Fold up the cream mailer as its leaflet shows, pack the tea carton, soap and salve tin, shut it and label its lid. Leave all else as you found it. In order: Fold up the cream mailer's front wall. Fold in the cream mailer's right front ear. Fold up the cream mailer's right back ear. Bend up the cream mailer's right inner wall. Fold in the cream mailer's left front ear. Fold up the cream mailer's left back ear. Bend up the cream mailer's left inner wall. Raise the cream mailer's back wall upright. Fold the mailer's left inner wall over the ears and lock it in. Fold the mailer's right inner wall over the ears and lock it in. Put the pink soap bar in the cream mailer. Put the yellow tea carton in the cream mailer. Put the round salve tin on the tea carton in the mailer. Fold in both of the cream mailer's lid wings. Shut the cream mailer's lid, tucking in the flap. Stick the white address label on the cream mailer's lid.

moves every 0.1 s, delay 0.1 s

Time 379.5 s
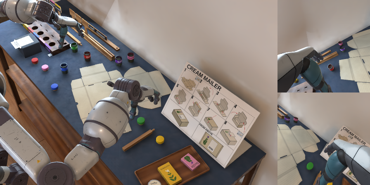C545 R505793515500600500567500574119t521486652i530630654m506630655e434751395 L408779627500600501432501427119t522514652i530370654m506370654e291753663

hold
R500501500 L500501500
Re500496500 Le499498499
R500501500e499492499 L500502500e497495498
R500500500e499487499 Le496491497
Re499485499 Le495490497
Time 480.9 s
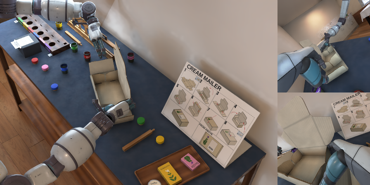C545 R470822545473562574594499535119t522472644i530638647m507636652e386787408 L447802627525591467473539588026t521466653i529419655m506419654e321743654

hold
L500501500500500500500
hold
Rt497506501i499491503m499488502 L501508498t500496500i500504500m500503500
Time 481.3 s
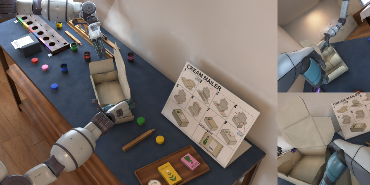C545 R470821545473561574594499535119t522472644i530638647m507636652e386787409 L447802626525591467473539588026t521465653i529419655m506419654e322744654

Rt497505501i499492503 L504520493t500495500i500505500m500505500
Rt498504501i500493503m499489502 L505529490t500495500i500506500
Rt498503500m500489502 L505530489499501500500t500499500i500502500m499500500e509513489
Rt498502500 L503522492t500495499i500504499m500501500
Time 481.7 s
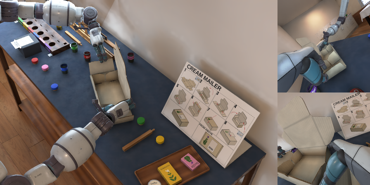C545 R470821545473561574594499535119t522472644i530639647m507637652e386787409 L448810624525591467473539588016t522460653i529424655m506423654e324747652

Rt497502500 L502511495500500500500t500500499i500501500m501500500
Ri499493503 Lt500496499i500503499m500502499
L500500500t501492498i500505498m500503499
Lt500500501i500502500m500503500
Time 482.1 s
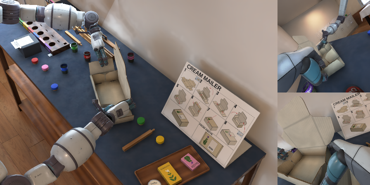C545 R470821545473561574594499535119t522472644i530640647m507636652e386787409 L449814622525591467473540588011t522457652i529427654m506424654e325750650

Rt498502500 Lt499500501i501501501m500503501
Lt499500501i501501501m500503500
Ri500493503 Lt500497500i500504500m500504500
Lt500496500i500504500m500505500
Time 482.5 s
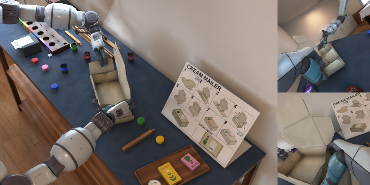C545 R470821545473561574594499535119t522472643i530640647m507636652e386787409 L449814622525591467473539588006t521455653i530430654m506428654e325750650

Lt500496500i500504500
Lt500501500i500501500m500505500
Lt500499499i500501499m500500499
Lt501493498i499504498m500501499
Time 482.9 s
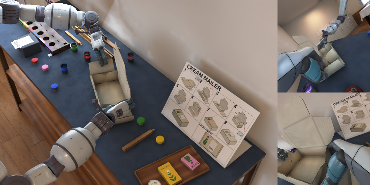C545 R470822545473561574594499534119t522472643i530640647m507636652e386787409 L449814622525591467473539588001t521454653i530433655m506433655e325750650

Lt501487496i499507497m500501498
Lt501487496i500507498m500503499
hold
Lt501490497
Li499508497
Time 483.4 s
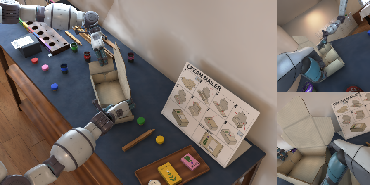C545 R470822545473561574594499535119t522472643i530640647m507636652e386787409 L449814622525591467473540588000t522452653i530433654m506432654e325750650

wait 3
L499499500
L498499499
hold
hold
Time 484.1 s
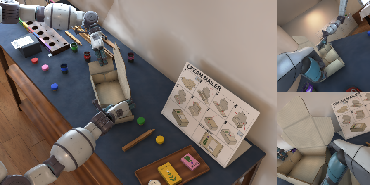C545 R470822545473561574594499535119t522472643i531640647m507636652e386787408 L448814621525591467473539588000t521452653i529433654m506432654e325750650

hold
R499501500t498501501i500496502m499494501
Rt500501500i500499500m500499500
R498501500t498500500i500500499m500501500
Rt501499499i500500499m500501500
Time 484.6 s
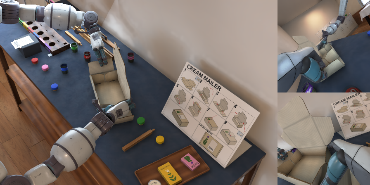C545 R470822545473561574594499535119t522471643i531641646m507637652e386787408 L448814622525591467473540588000t521452653i529433654m506432654e325750650

R500500500t499499499i500501500m500500499
hold
Rt499500499
Ri500498501
